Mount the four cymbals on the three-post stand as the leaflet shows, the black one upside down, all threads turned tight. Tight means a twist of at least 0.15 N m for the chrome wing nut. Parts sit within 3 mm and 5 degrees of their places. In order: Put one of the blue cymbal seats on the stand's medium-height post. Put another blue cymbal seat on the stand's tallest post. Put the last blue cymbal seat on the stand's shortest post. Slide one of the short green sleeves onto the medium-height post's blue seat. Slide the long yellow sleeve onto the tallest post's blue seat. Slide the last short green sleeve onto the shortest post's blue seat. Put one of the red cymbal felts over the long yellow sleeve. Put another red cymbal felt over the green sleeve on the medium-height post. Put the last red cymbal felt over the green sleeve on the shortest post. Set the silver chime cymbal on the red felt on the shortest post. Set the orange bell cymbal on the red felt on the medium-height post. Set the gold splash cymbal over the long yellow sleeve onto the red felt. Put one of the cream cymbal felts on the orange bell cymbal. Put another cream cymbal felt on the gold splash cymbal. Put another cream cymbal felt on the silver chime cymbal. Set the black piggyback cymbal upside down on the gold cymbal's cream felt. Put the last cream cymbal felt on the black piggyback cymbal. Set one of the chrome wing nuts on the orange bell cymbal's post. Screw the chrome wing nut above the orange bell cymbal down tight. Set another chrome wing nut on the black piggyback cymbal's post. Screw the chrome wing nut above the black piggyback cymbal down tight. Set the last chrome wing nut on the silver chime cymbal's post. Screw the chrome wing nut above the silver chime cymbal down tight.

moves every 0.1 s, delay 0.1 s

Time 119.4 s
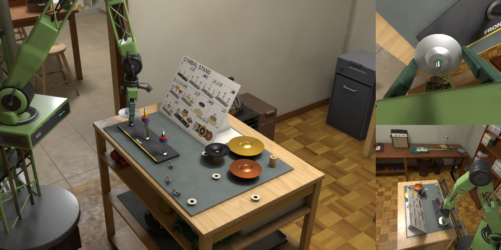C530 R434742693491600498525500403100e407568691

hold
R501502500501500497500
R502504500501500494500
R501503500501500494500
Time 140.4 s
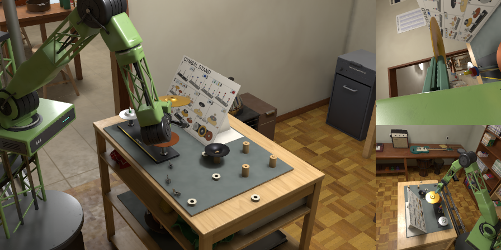C530 R475705650518503598500600497001e429595608

R446517510503505500500
R451516508503504499500
R465513506503503499500
R478509504502502500500
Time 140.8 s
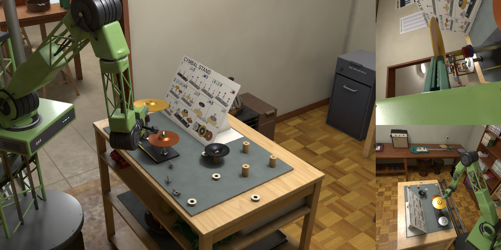C530 R455712654526499597501600500001e426597601

R490506502
hold
hold
hold
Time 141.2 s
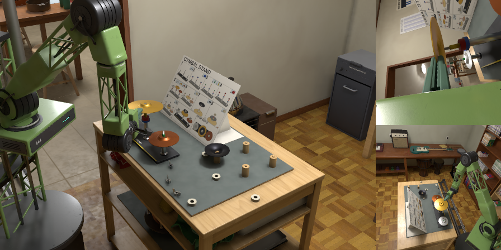C530 R452713654526499596500600501001e427598599

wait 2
R500499500502500499500
hold
R500500500501500500500
hold
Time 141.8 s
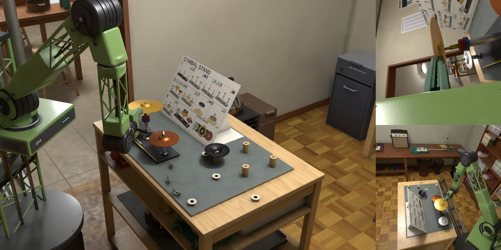C530 R452713654526498596501600502001e427599599

R500501500
R499505500499500500500
R499510500497500501500
R499511500496500501500
